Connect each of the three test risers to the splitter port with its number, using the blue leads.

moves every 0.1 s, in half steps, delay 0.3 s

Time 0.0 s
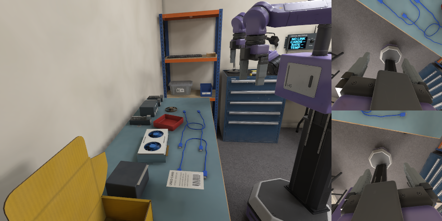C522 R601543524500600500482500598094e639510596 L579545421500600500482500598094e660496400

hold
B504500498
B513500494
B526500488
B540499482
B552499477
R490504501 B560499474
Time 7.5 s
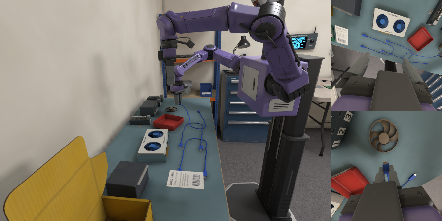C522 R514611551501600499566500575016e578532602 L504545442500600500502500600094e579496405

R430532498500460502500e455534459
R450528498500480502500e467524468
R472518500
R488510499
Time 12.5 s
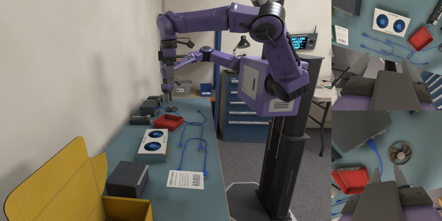C522 R502606553499600500549501587040e572533596 L504545442500600500502500600094e579496405

R638506499500572498500e586510553
R630518500500560498500e580526548
R616532501500544498500e569540541
R586536499e551540530
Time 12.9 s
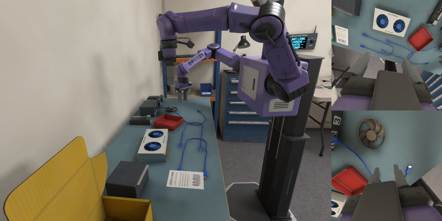C522 R526606553499600500583501556040e587530608 L504545442500600500502500600094e579496405

R558534499500510498500
R530522500
hold
R504502500
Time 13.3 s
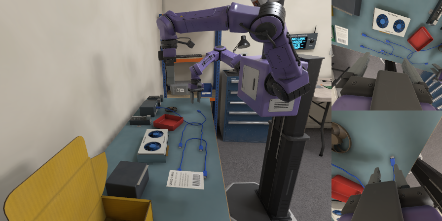C522 R547611553499600500596501529040e600536615 L504545442500600500502500600094e579496405

R502500500
hold
hold
hold
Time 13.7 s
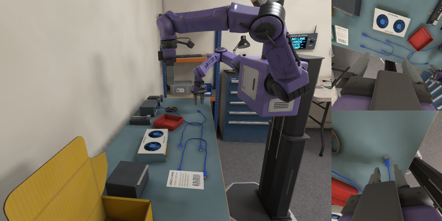C522 R551614553500600500596500528040e602538616 L504545442500600500502500600094e579496405

R502514498
R504532496500500500496
R506556494
R505566492500498500500
R504560494
R504542496
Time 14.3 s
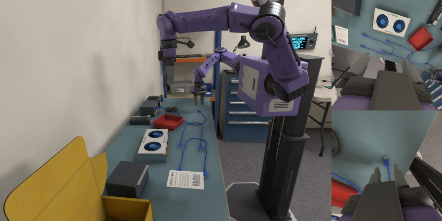C522 R551616552500600500596500528036e601538616 L504545442500600500502500600094e579496405

R502520500
R500508500
hold
hold
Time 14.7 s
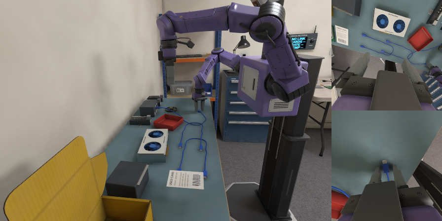C522 R552626551500600500596500529036e596539614 L504545442500600500502500600094e579496405

hold
R500498500500500500464
hold
hold
hold
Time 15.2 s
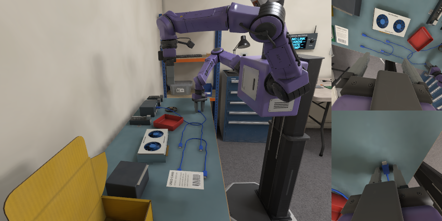C522 R552627551500600500596500529036e596539614 L504545442500600500502500600094e579496405

R500498500
R500490500
R498476502500496500500e512504505
R493452511500490500500e527506512
R484432521500480500500
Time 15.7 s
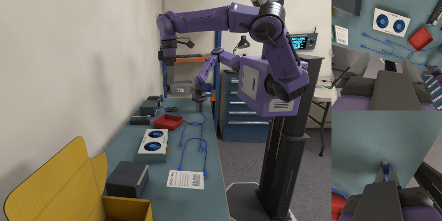C522 R552627551500600500596500529016e596539614 L504545442500600500502500600094e579496405

R473426538500470498500
R462432551500462498500
R449454568500456500500
R442474579502454500500
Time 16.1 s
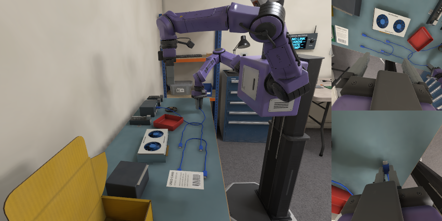C522 R551620553500600500594500534016e600540616 L504545442500600500502500600094e579495405

R437492587502456500500
R435498591502456500500
R433502592500456500500
R433502592500454502500
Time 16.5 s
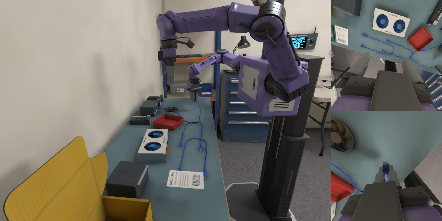C522 R543611564500600499583500556016e606542618 L504545442500600500502500600094e579495405

R433504592502454502500
R433504592502454502500e475494492
R431504592502454502500e467494489
R431502592500454502500e463494487
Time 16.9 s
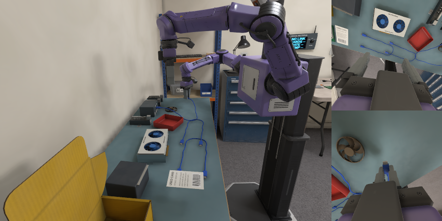C522 R531610580501600499565500576016e605542618 L504545442500600500502500600094e579495405

R431504592500456502500e457494483
R433506590500458502500
R435516587502464502500
R440524581502472502500
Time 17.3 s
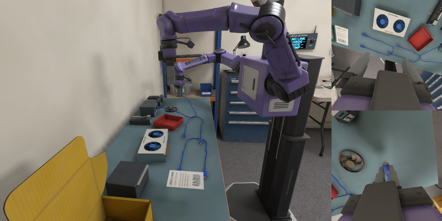C522 R520611596501600499541500591016e600541616 L504545442500600500502500600094e579496405

R453528562502484502500
R467528543502492500500
R482518524
hold
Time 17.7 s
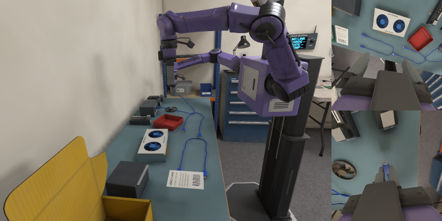C522 R509613612500600499519501598016e590540612 L504545442500600500502500600094e579496405

R498502502
hold
hold
hold
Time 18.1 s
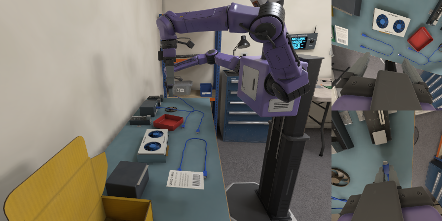C522 R504617618501600500516500599016e585541609 L504545442500600500502500600094e579496405

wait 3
R482498505
R467498511
R453498512
R454500508500498500500
